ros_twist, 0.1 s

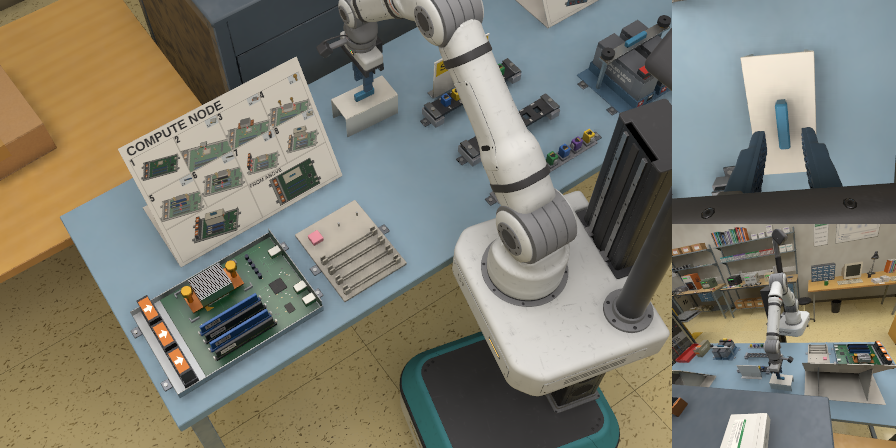R 178 -580 123, 0 0 -100, 18 -98 0, 30. Base. Camera 578 657 1558, -13 -52 -84, -94 33 -6

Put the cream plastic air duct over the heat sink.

twist: {linear: {x: -0.001, y: 0.000, z: -0.101}, angular: {x: 0.00, y: 0.00, z: 0.00}}
gripper: {position: 0.030}
cmd_vel: {linear: {x: 0.000, y: 0.000}, angular: {z: 0.00}}
